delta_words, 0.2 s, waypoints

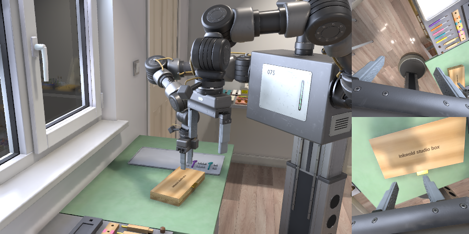R 56 608 1336, 0 100 0, 45 0 89, 55. L 81 298 795, 0 100 0, -53 0 85, 110. Base. Camera 756, 1 29 96, 100 -2 0

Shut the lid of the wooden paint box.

R left 4 up 7 near 2 tipaway 0 L right 1 B500500500
